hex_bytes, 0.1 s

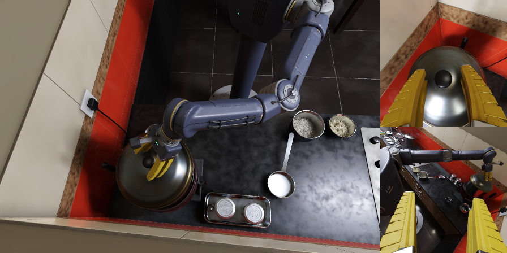R -80 508 834, 47 49 -73, -78 -17 -61, 110. L -186 703 161, -56 77 -31, -48 0 88, 75. Camera 1157, -6 93 37, 100 7 0

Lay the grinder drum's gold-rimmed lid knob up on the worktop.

800800800800800800002800800800800800800AF6
